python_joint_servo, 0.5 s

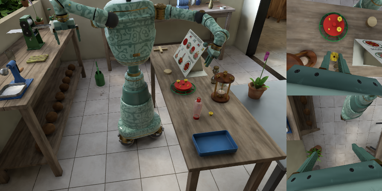R joints 102 -14 65 112 12 145 19, 307 -453 446, 0 0 -100, 0 100 0, 110. L joints 83 60 -91 68 -103 101 -136, 478 421 193, -12 -31 -94, -94 34 0, 23. Torso joints 438. Base. Camera 1543 -360 845, -78 22 -58, 31 95 -5
right.servo_j([1.789, -0.252, 1.131, 1.959, 0.216, 2.525, 0.330])
right.gripper.move(0.110)
left.servo_j([1.449, 1.046, -1.593, 1.184, -1.793, 1.754, -2.372])
left.gripper.move(0.023)
torso.move(0.438)
base.move(0.000, 0.000, 0.000)

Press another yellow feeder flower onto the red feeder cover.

left.servo_j([1.342, 0.849, -1.589, 1.248, -1.807, 1.623, -2.272])
left.gripper.move(0.000)
